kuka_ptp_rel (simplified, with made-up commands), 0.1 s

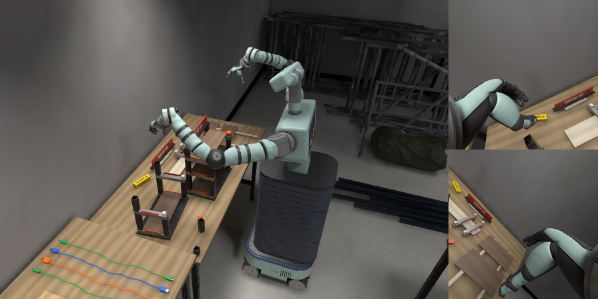R joints 89 94 -45 114 123 -103 77, 468 -306 471, -1 0 -100, 100 0 -1, 81, tips 13 -10 103, 18 89 104, 3 90 105. L joints 77 55 -25 67 97 -93 60, 675 292 409, 6 -40 -91, -99 -10 -2, 29, tips 13 -19 104, 18 -60 105, 3 -61 105. Torso joints 233. Base. Camera -102 1528 1336, 26 -77 -59, -94 -34 1

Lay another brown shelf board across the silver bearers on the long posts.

R: PTP_REL {A1 0.18, A2 -0.19, A3 -0.07, A4 0.03, A5 0.01, A6 -0.23, A7 0.28}
L: PTP_REL {A1 -0.07, A2 0.05, A3 0.08, A4 -0.11, A5 0.06, A6 0.06, A7 -0.18}
SET_base({forward -5.6, left -25.0, turn_left 0.06})
